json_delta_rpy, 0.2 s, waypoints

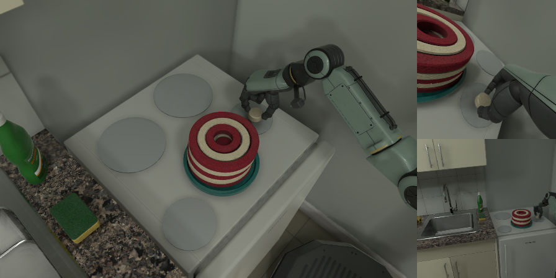R 587 -111 898, 0 0 -100, 99 10 0, 20, tips 19 28 148, 20 83 150, 8 52 85, -13 48 75. Base. Camera 358 485 1614, 32 -49 -81, -81 -59 3

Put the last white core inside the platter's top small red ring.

{"arm": {"position": {"x": 0.2, "y": 5.1, "z": 31.9}, "rotation": {"roll": 0.2, "pitch": 1.0, "yaw": 0.1}, "grip": 0.05, "thumb": {"thumb_x": 0.2, "thumb_y": 4.6, "thumb_z": -0.7}, "index": {"index_x": 0.4, "index_y": -3.3, "index_z": -0.6}, "middle": {"middle_x": 0.0, "middle_y": 0.0, "middle_z": -2.1}, "ring": {"ring_x": 0.0, "ring_y": 1.0, "ring_z": -2.4}}}
